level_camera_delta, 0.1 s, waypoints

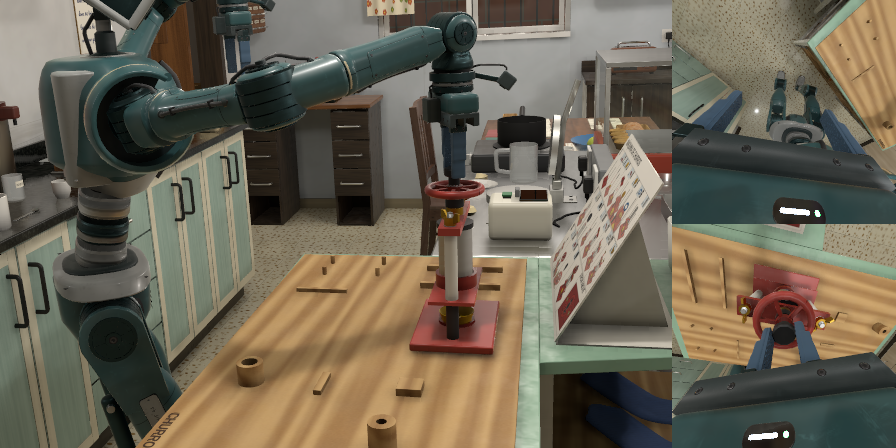R 171 277 1274, 0 100 0, 18 0 -98, 30. L -220 148 1811, 0 100 0, 36 0 -93, 110. Base. Camera 1442, -2 27 96, 100 6 0

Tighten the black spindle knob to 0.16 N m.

R500499500500523500489 L500500500 B500500500
